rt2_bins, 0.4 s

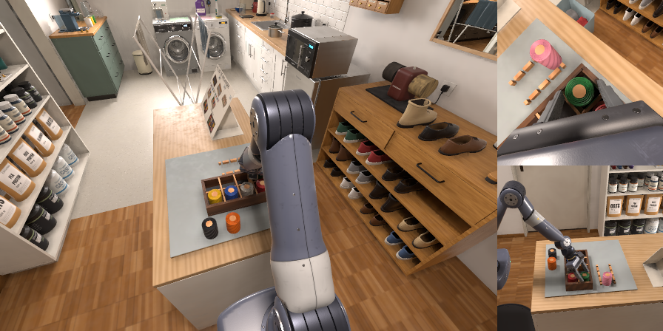R 609 -88 89, 47 -27 -84, -50 -87 0, 66. Base. Camera 20 130 749, 68 -21 -70, -29 -96 0

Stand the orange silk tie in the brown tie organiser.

0 103 149 157 142 146 122 102 128 128 128
